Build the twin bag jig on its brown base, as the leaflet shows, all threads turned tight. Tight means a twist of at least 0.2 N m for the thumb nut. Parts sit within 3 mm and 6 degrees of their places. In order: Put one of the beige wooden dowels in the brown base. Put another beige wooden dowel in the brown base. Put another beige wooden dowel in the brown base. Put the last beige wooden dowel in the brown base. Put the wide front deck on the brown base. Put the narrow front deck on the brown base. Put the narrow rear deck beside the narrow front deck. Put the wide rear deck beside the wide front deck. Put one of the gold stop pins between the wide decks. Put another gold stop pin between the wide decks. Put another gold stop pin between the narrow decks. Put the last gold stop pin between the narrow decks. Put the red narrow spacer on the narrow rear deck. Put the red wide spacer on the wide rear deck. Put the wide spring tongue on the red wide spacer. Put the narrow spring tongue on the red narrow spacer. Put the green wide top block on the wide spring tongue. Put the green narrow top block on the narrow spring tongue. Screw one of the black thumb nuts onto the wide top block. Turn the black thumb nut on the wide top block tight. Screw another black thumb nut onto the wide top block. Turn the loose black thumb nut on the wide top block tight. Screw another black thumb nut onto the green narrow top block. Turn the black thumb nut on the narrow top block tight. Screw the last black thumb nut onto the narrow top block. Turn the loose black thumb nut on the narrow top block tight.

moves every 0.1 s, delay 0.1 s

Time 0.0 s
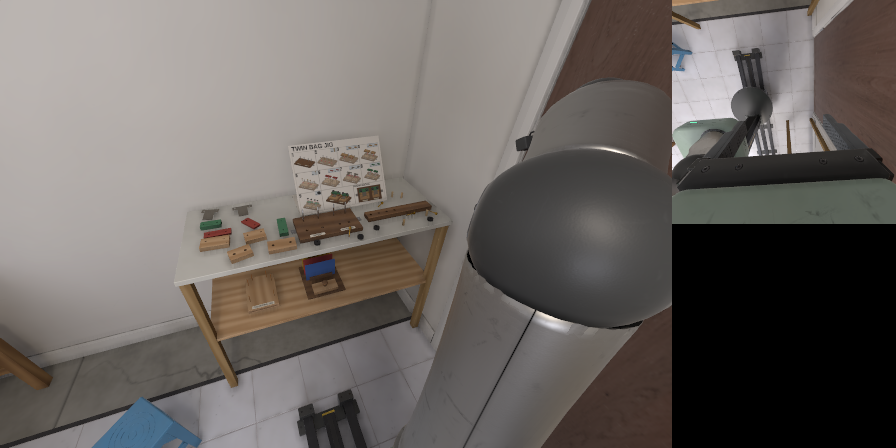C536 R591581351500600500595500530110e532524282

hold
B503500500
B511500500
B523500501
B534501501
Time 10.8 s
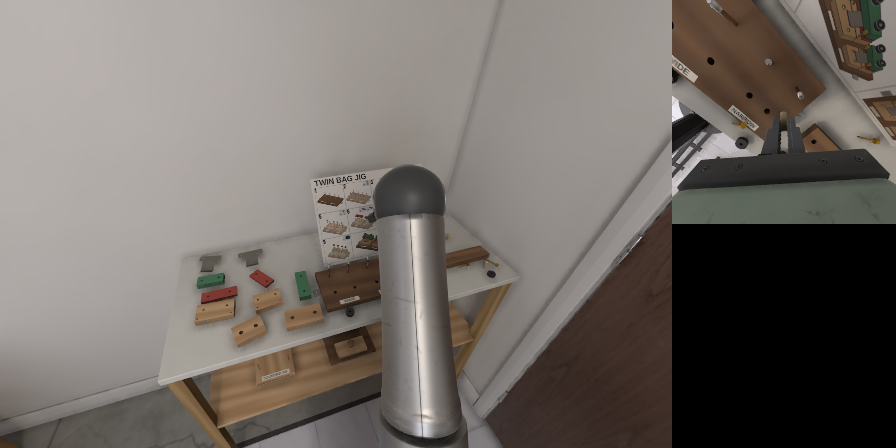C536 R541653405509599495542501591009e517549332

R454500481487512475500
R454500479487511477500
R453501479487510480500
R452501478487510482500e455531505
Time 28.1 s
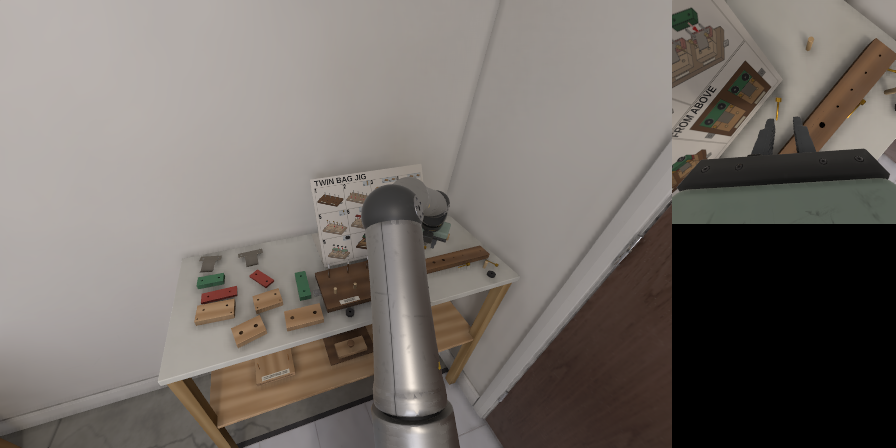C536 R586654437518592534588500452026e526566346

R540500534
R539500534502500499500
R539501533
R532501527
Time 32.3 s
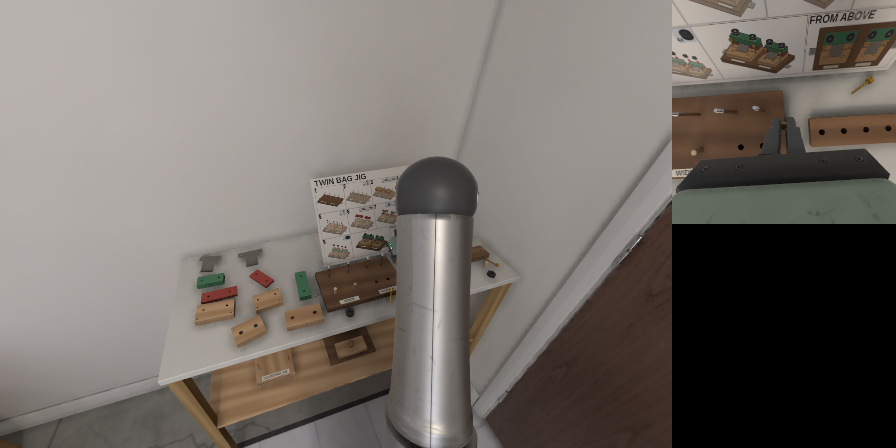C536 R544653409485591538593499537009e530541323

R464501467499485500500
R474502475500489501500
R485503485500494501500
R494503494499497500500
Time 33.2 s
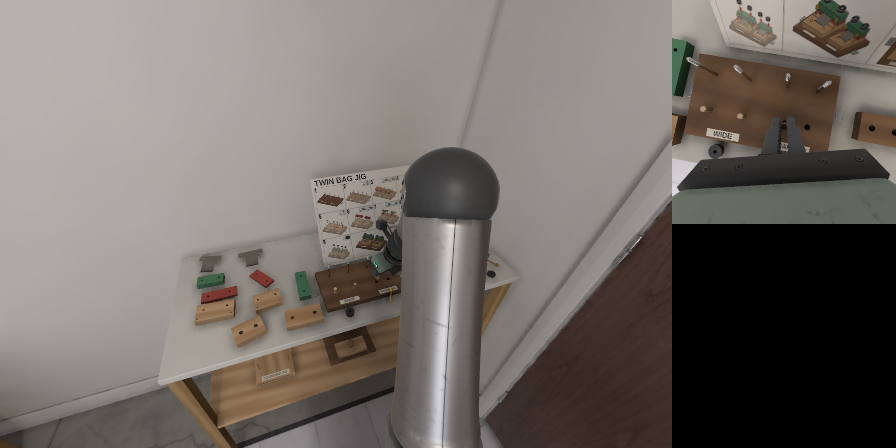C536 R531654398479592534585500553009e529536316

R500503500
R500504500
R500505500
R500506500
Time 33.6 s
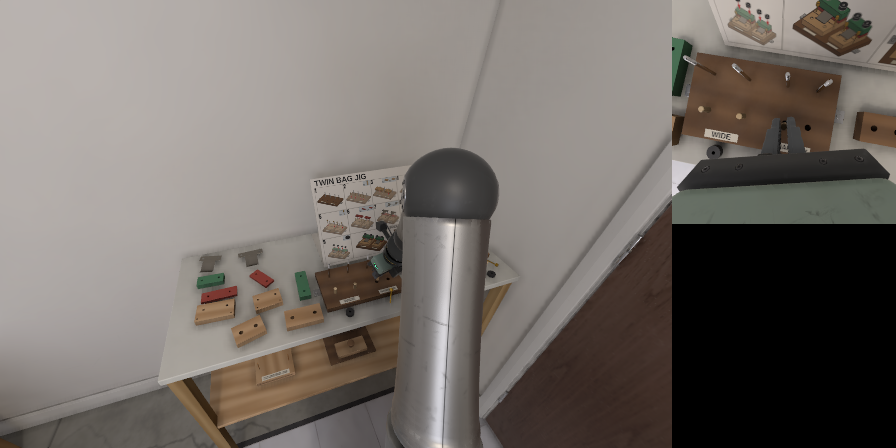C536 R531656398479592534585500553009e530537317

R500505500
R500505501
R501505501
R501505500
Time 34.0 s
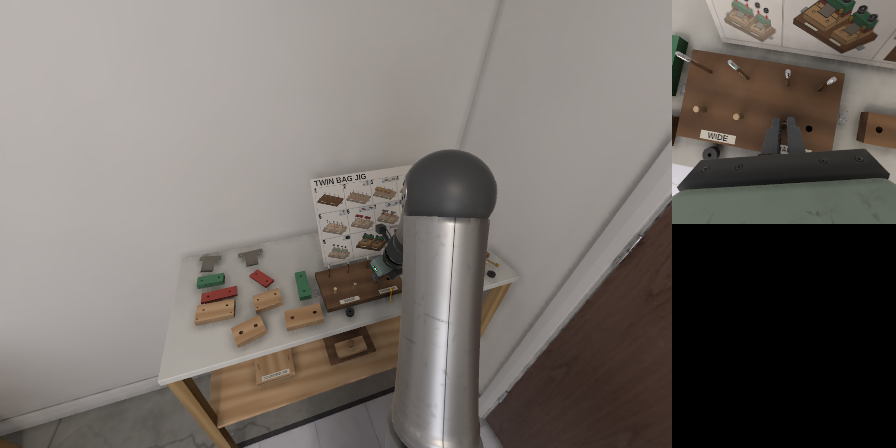C536 R532659398478591534585500553009e530538319

R500505499
R500507499500500500500
R500500500
hold
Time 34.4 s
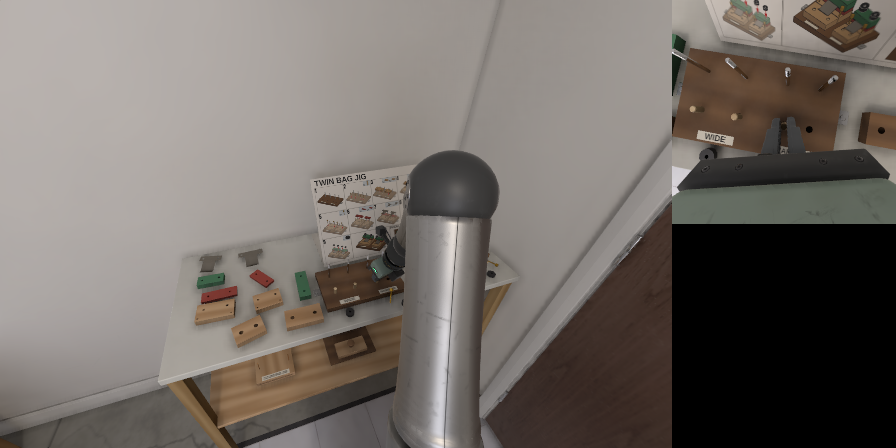C536 R531659398478591534585500553009e531538319

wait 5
R500500500
R500499500
R499499500498500499500
R499499501497500498500
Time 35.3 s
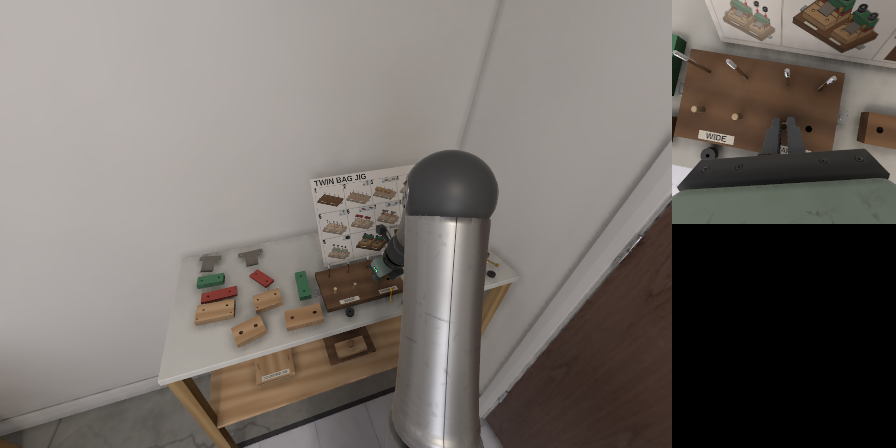C536 R532658398479592534585500553009e530538319

R499502501498500498500
R500504500
R500505500
R500505500
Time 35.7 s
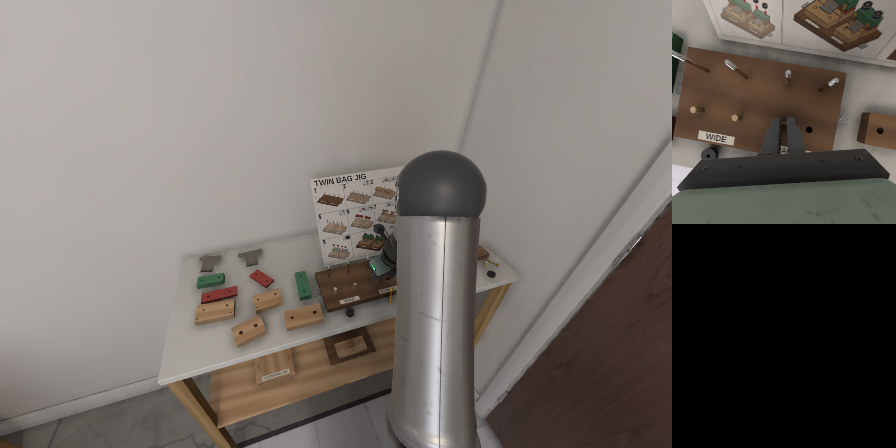C536 R531660398480593532585500553009e529539320

R500505500
R500505500
R500504500
R500503500
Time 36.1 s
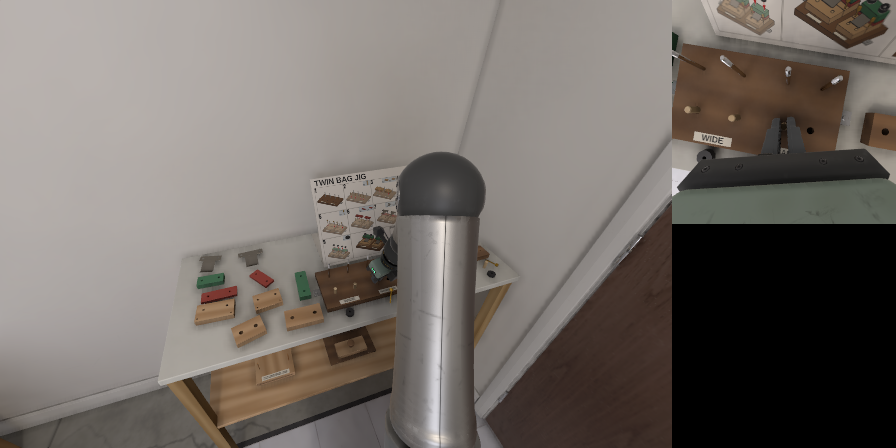C536 R531661398480593532585500553009e529540321

R500503500
R500503500499500500500
hold
hold
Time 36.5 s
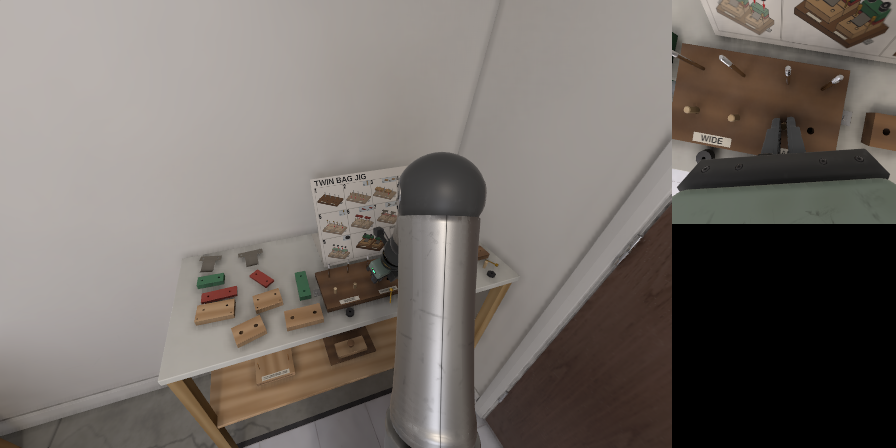C536 R531662398480593531585500553009e529540321

R500500500
hold
hold
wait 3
R500500500500500500511
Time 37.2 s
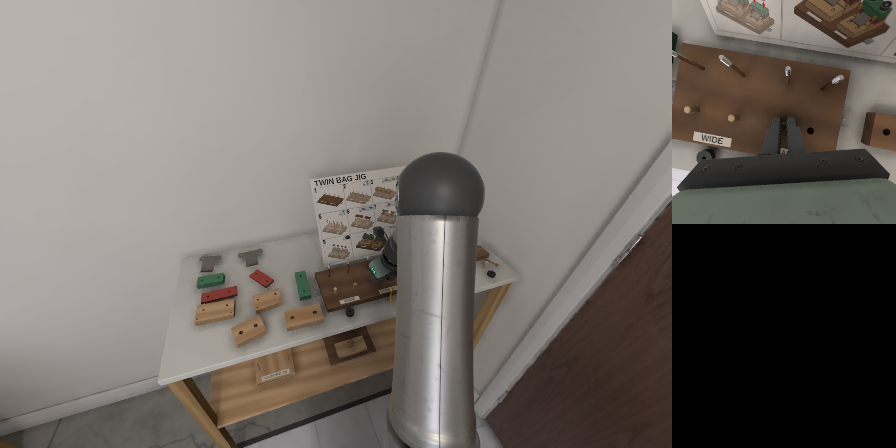C536 R531661398480593531585500553009e529540321

hold
hold
hold
R500498500
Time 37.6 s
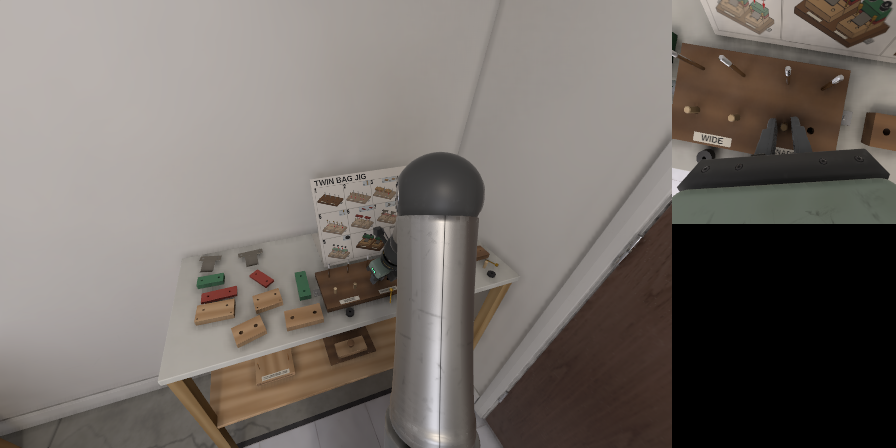C536 R531661398480593531585500553020e529540321

R500492500
R502485501
R507481502
R517482504499501499500
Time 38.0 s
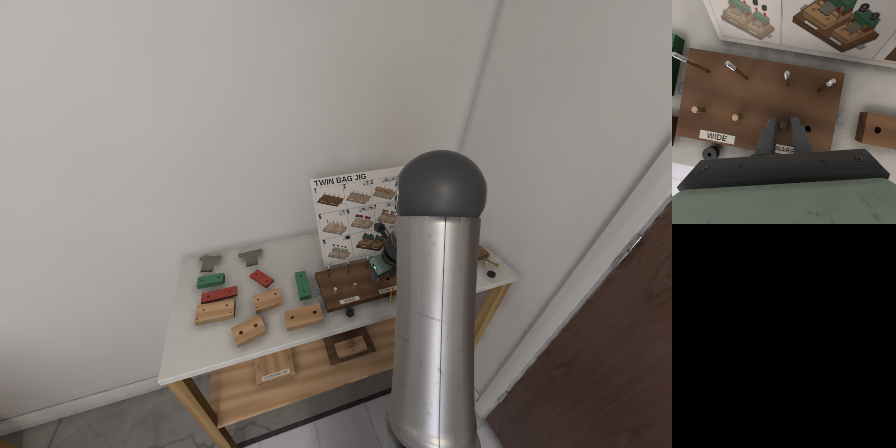C536 R533656399480593531585500553020e528538318

R532490507497501498500
R544498509496501498500
R549501510496502498500
R549501510497502498500
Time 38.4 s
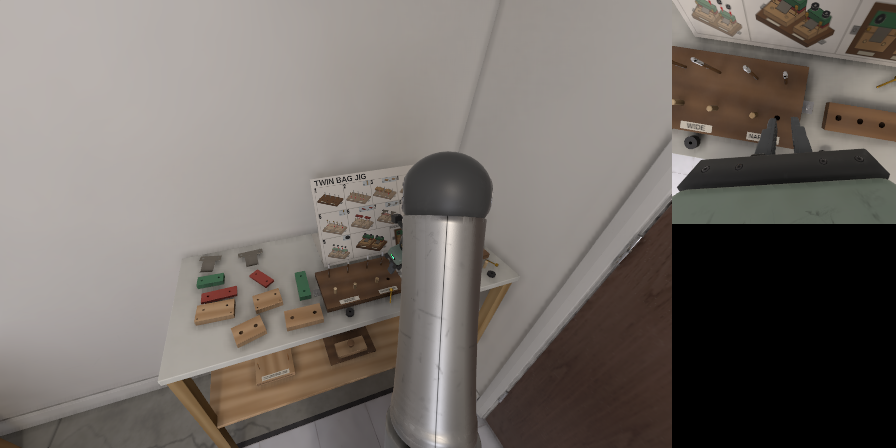C536 R553653403484595526586500551020e532540322

R549502510496501497500
R549502510496501497506
R549501510496502498500
R550501510496502498500e516519518
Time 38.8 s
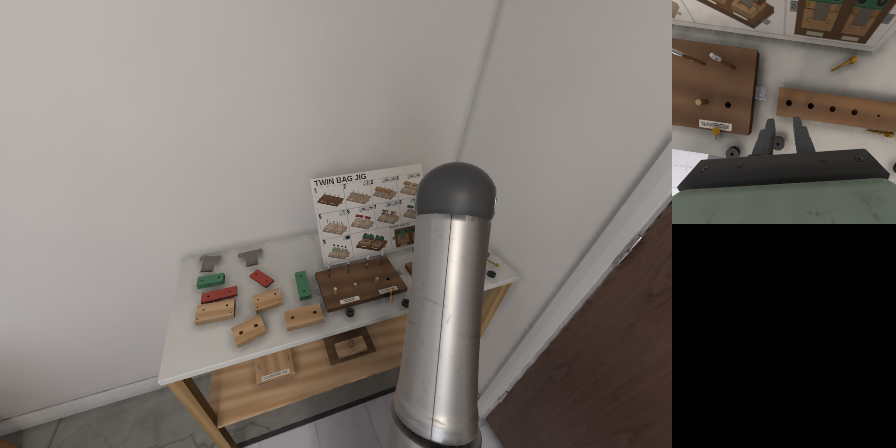C536 R572654407488597521587501549026e540548330

R549501510497502497500e516521518
R548501510497502497500e519523517
R549501509496502498500e522525516
R549502509496502498500e524528516
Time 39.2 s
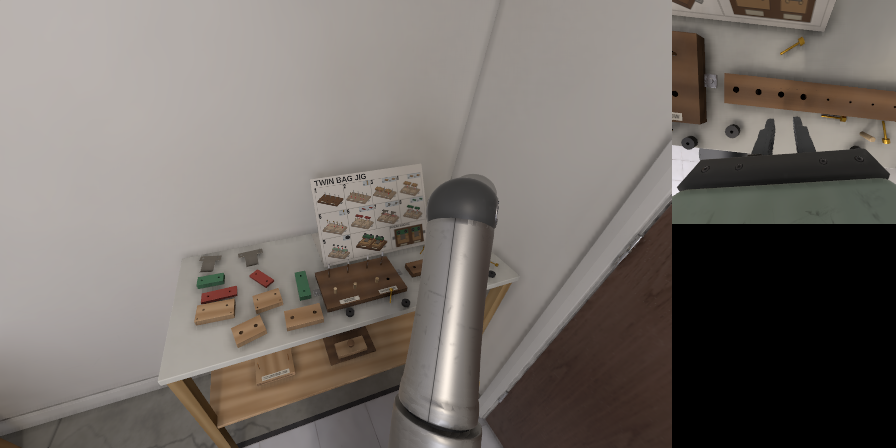C536 R597654411492599514589501547026e549558337

R549502509496501497500
R549501510496501498500
R549501510497502498500
R546502508497502498500
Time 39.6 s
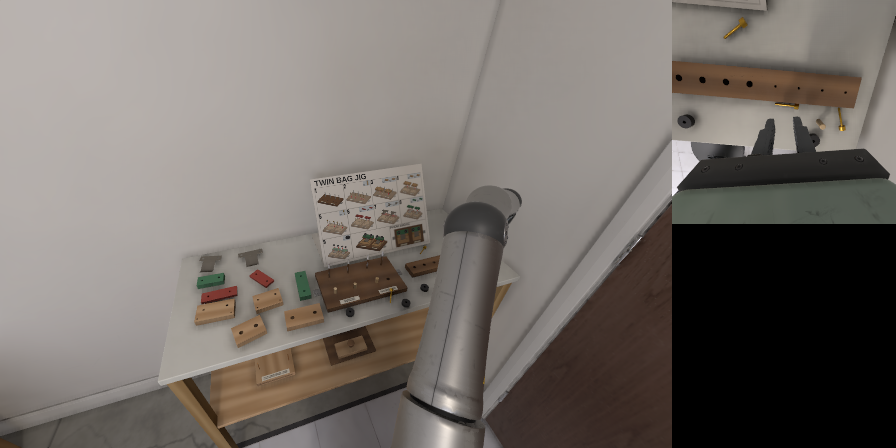C536 R616655415495599509589501545026e562574343

R535501507498501498500
R523501505499501498500
R510499502
R503500501500500500500
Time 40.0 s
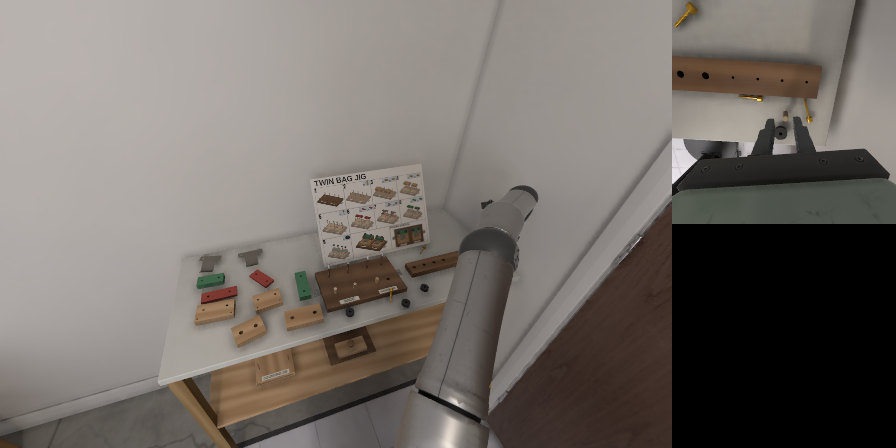C536 R627655417497600506590500543026e571586345

hold
hold
R499505500
R499511501
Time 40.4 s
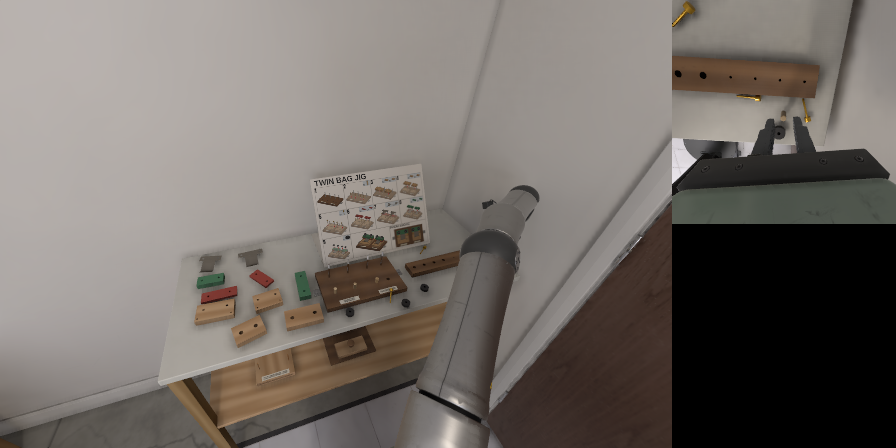C536 R627656417497600506590500544026e571587345

R500517501
R500519500
R500514500
R500508501
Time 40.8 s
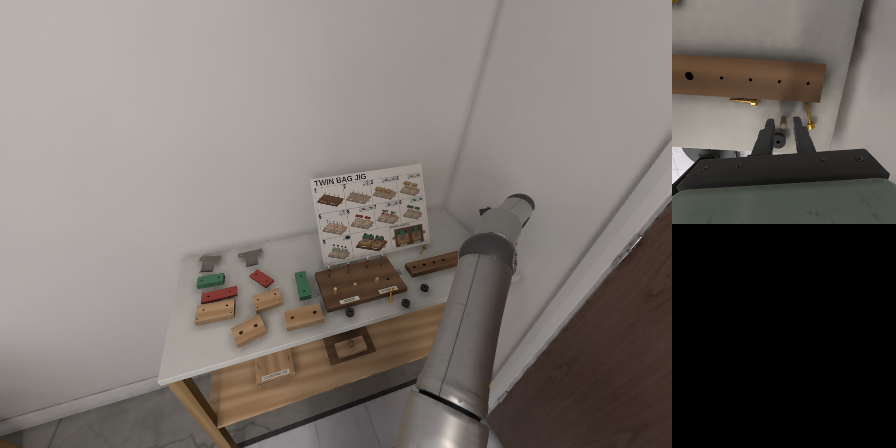C536 R627663417497600506590500544026e571589346

hold
R500501500
R500500500500500500474
hold
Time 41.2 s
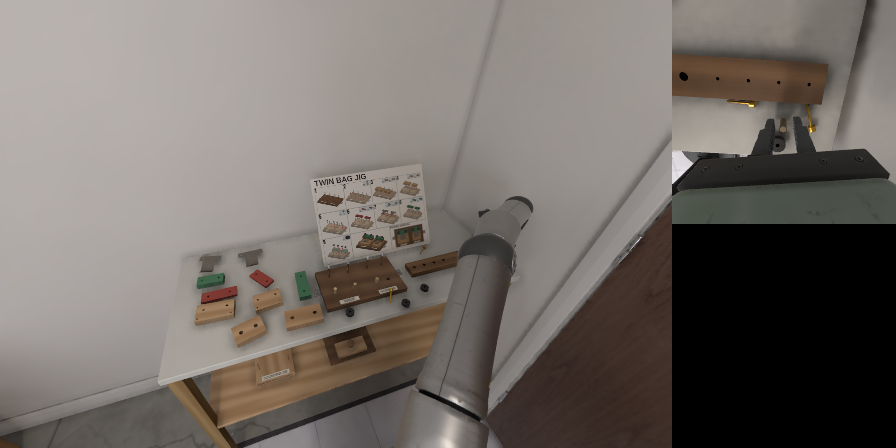C536 R627664417497600506590500544009e571590346

hold
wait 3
R497492499
R492483498
R479479496500501500500
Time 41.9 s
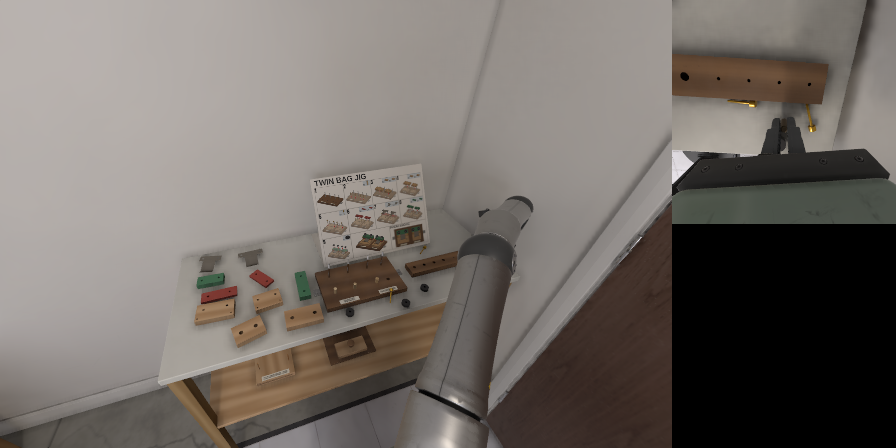C536 R626660417497600507590500544009e570586345

R465480493500502500500
R454486491500502500500e459457496
R449494489499503500500e457463495
R447499489499503500500
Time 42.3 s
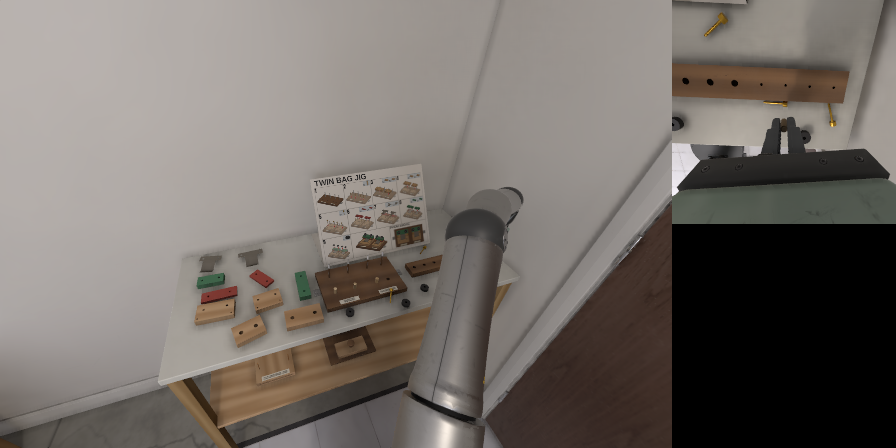C536 R610655414497600507591500541009e553568343

R446499489499503500500
R446500490499503500500
R446500490500502500500
R447500489500502500500
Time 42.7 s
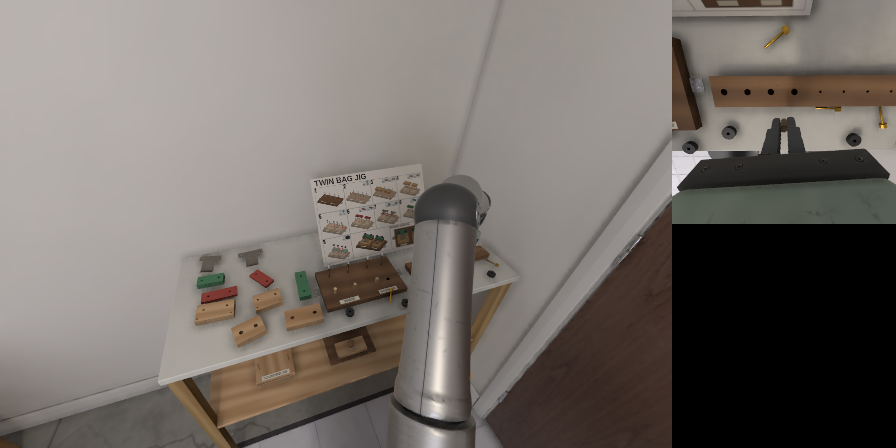C536 R586654409498600507593500537009e538556338

R447500489500503500500
R447500490500503501500
R447499490499503501500e470487487
R448500490499502500500e470489487
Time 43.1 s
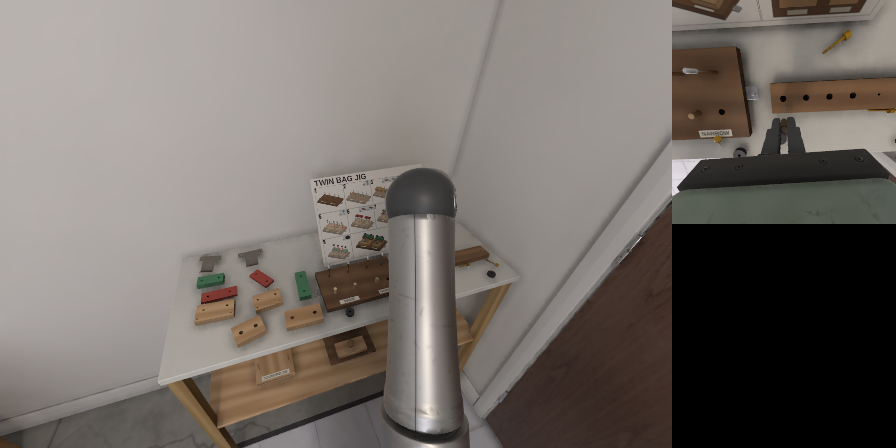C536 R559654404498600507595500532009e524548332

R450501490500502500500e474490487
R463502492500502500500
R478504496
R491503499
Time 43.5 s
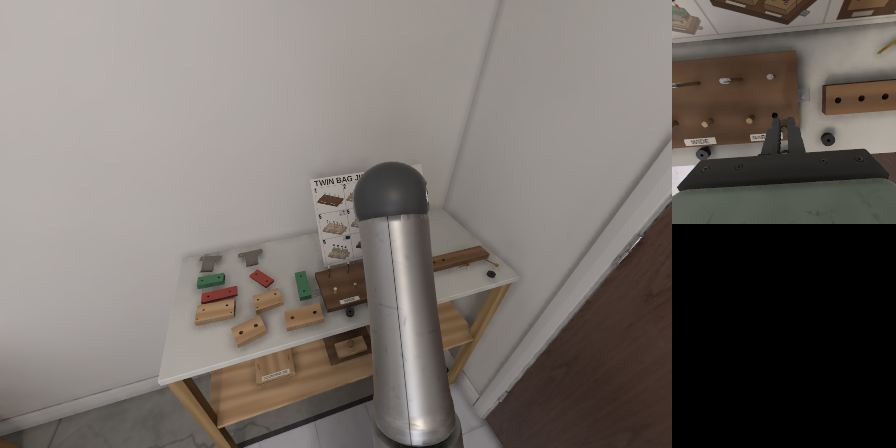C536 R543655401498600507595499530009e516545328

R497501499500500501500
hold
hold
hold
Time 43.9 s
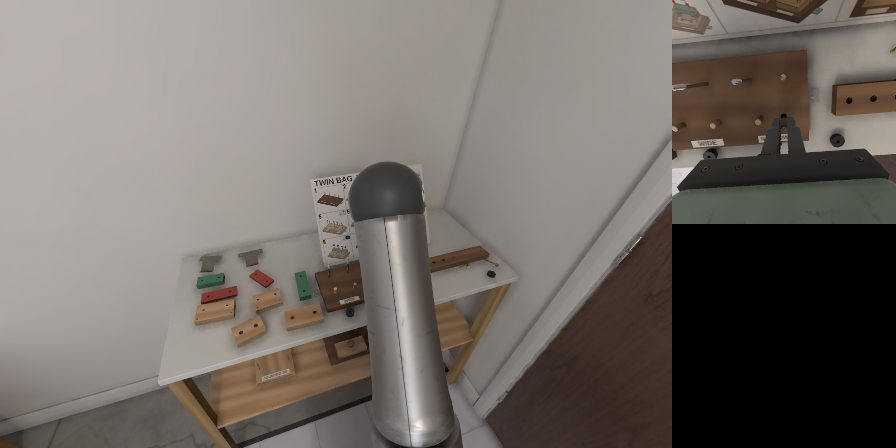C536 R541656400498600507596500530009e516545328

R500501500
R500502501
R500504501
R499505500
R499506500
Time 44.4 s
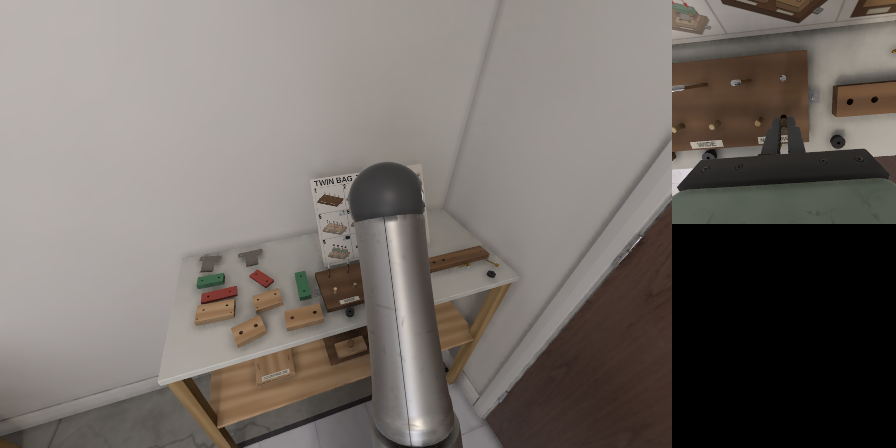C536 R541657401497600507596500530009e516546328

R500506500
R500505500
R500505500
R500506500
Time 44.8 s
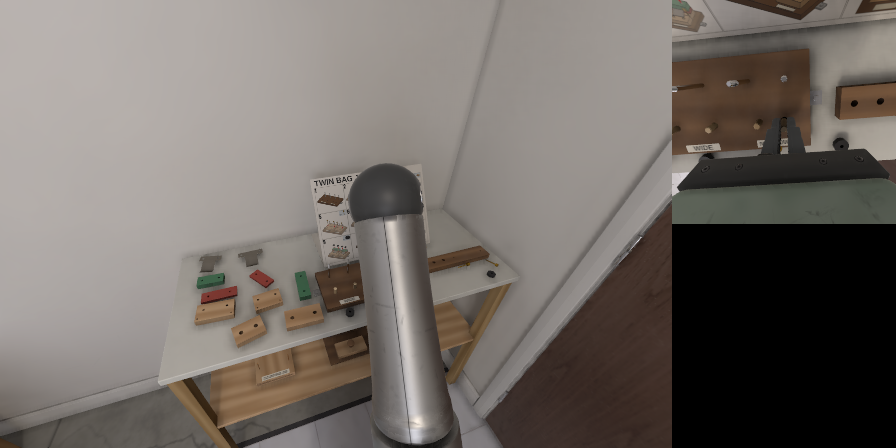C536 R541660401497600507595500530009e516547330

R500506500
R500505500
R500505500
R500504500
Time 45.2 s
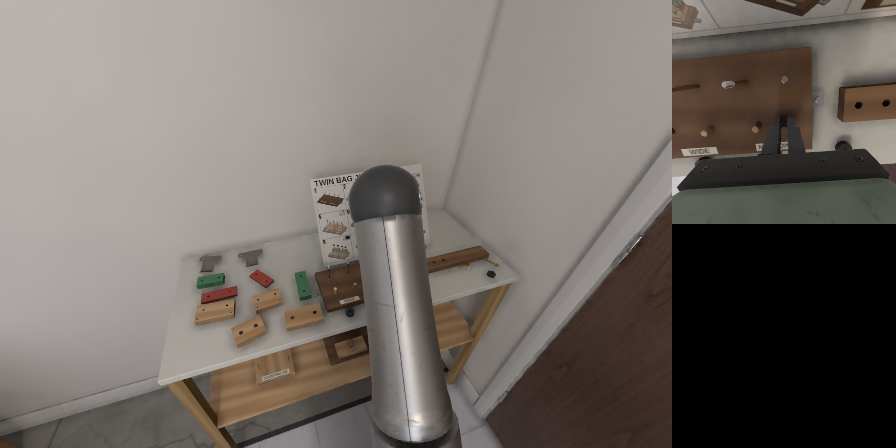C536 R541662401498600507595500530009e516548331

R500503500
hold
hold
R500500500
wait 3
R500500500500500500511
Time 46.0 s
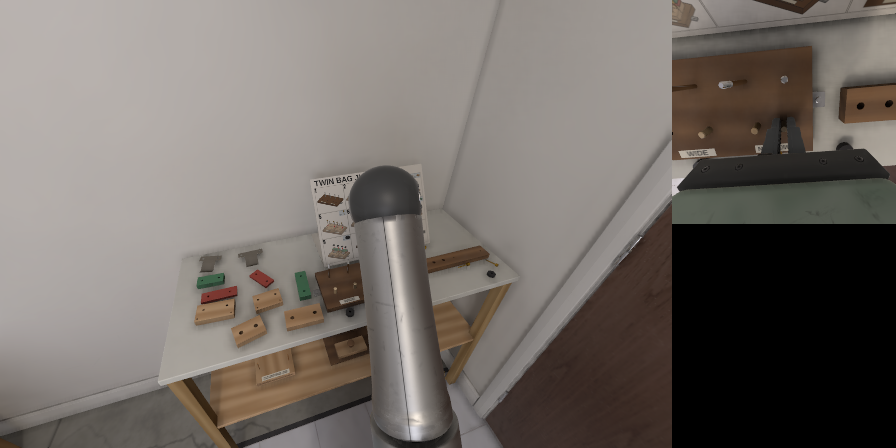C536 R541662401498600507595500530009e516548331

hold
hold
hold
R500498500
R500493500
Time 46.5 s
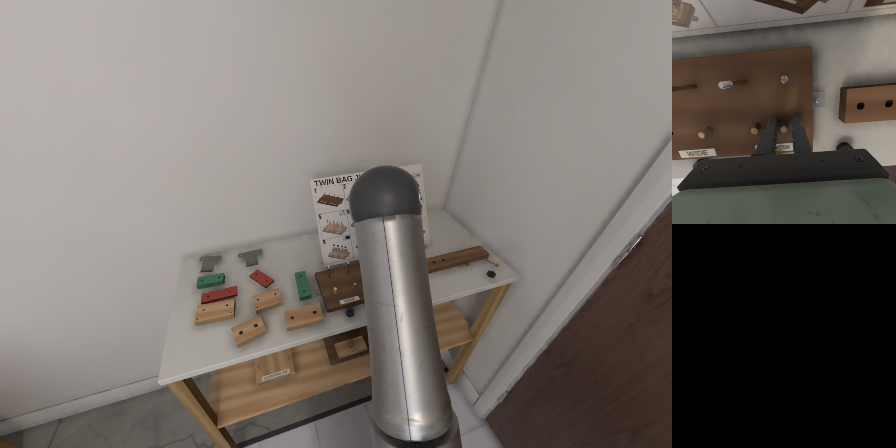C536 R541662401498600507595500530020e516548331

R499487499
R495481497
R487482493
R473490486499501499500
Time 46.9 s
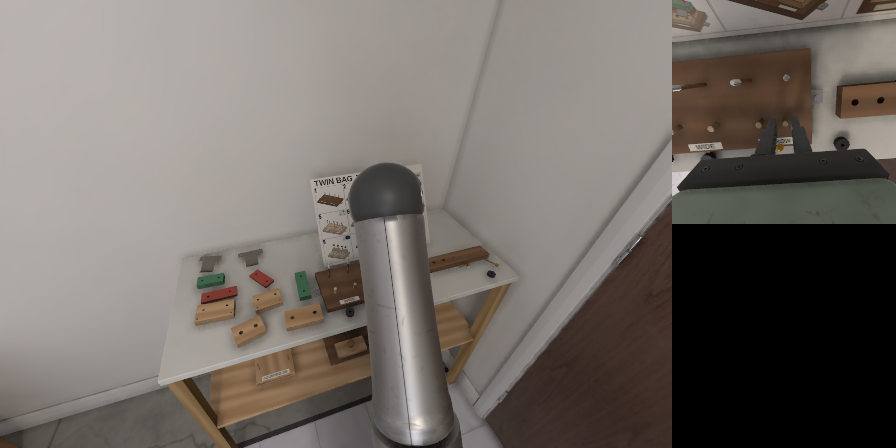C536 R539656400498600507595500530020e514544326

R463498481
R458502478498500499500
R458502477498500500540
R457503478498501500540
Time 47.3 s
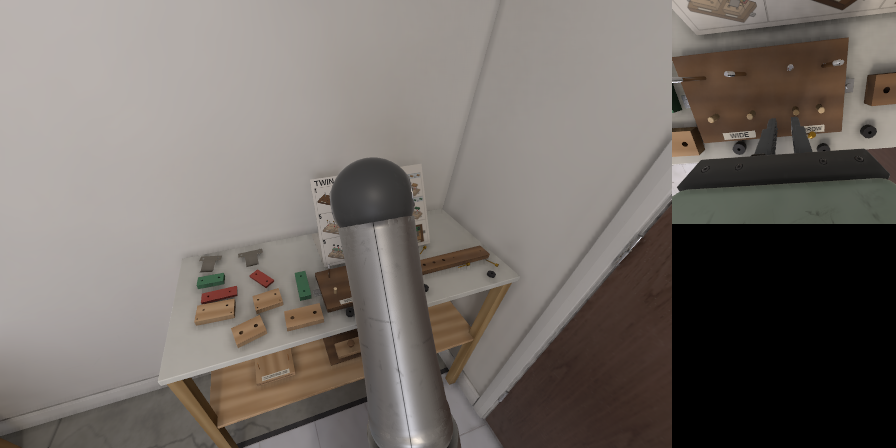C536 R521655390499600505596500529034e507540318

R457503477499501500540
R456503477499500500540e480496483
R457502477498500500539
R457503477
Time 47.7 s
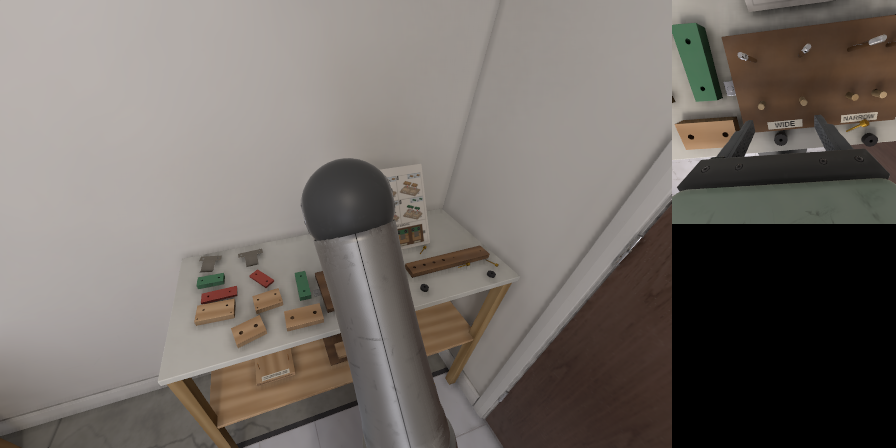C536 R503656381499600503596500528110e498538311

R457503477498501499500
R456503477
R460503480499500500500
R470501484499500500500
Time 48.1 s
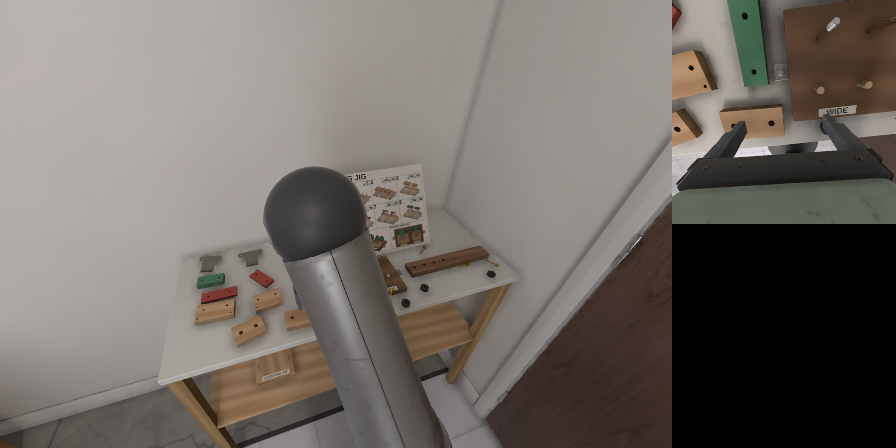C536 R484658371500600501596500527110e492537304

R480501489
R491501495
R498500499
hold
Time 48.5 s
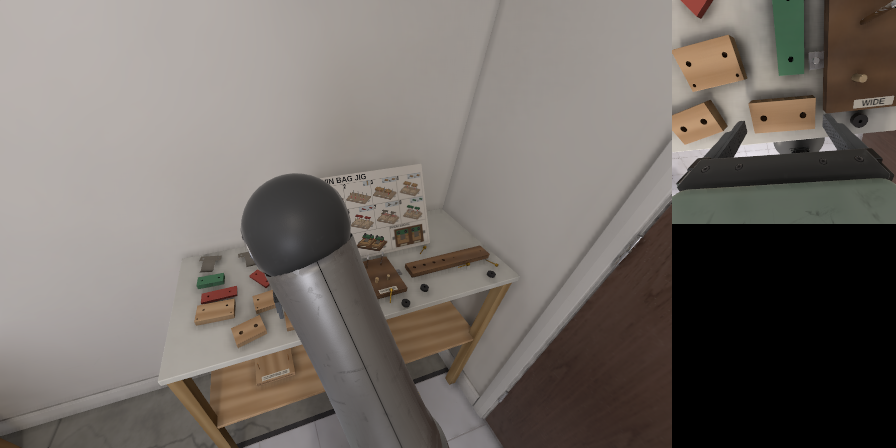C536 R477658367500600500596500527110e490537302

hold
R500505501
R500511501
R499517501
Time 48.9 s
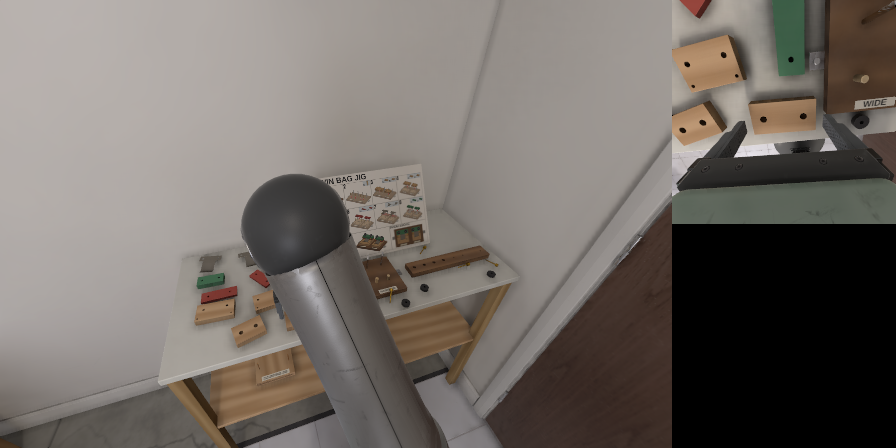C536 R477660367500600500596500527110e489538304

R499519500
R500515500
R501508500
R500503500
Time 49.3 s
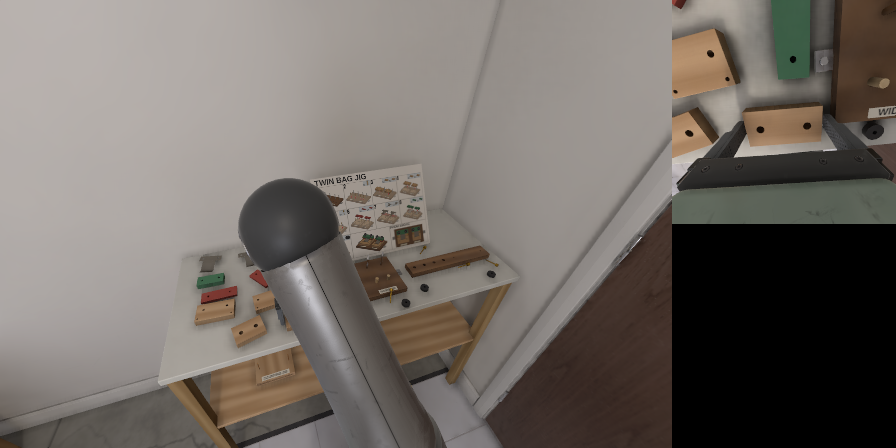C536 R477666367500600500596500527110e487541307

hold
hold
R500500500500500500482
hold
hold
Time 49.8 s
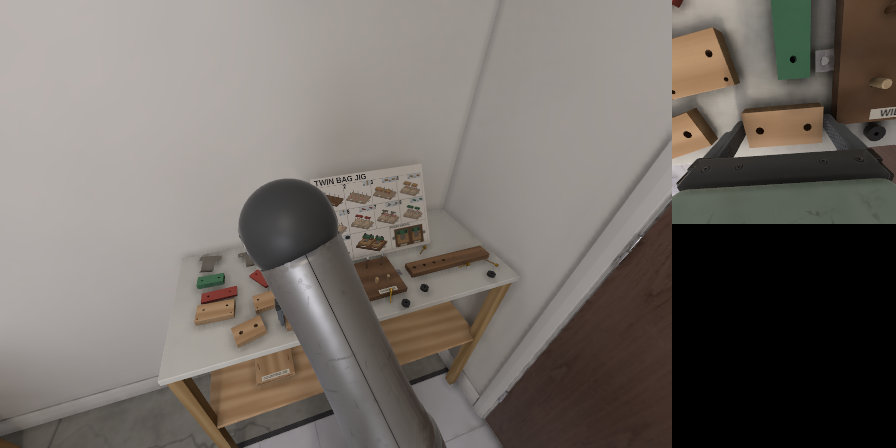C536 R476667367500600500596500527103e487541308

hold
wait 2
R501493500
R503485500
R510476503
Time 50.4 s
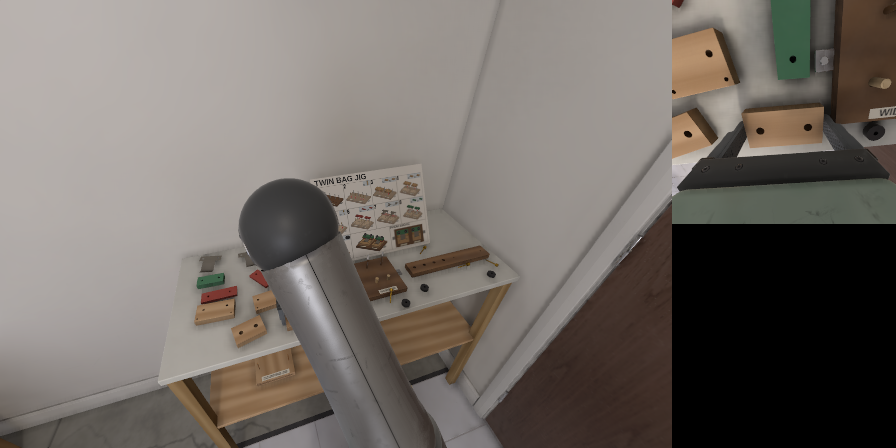C536 R477665367500600500596500527103e488539306

R519472508
R527476516
R531485523
R533493528500499500500e507505516
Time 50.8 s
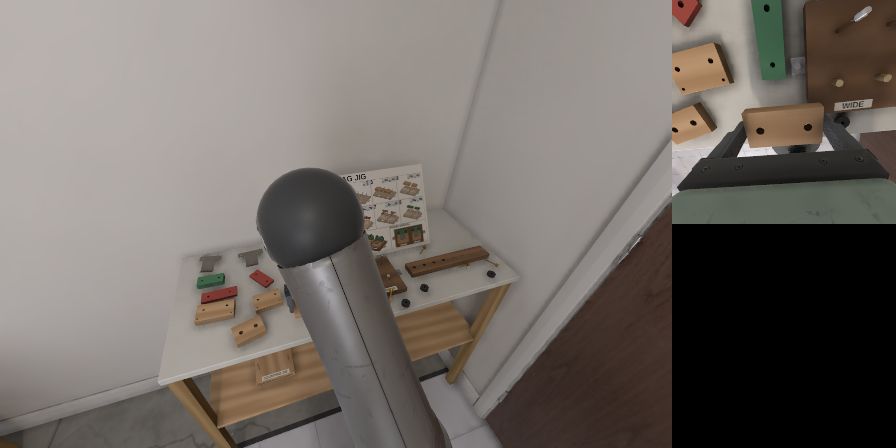C536 R486654373500600500596500527103e495536306

R533497530
R533500530500499500500
R532501527500499500500
R523502519
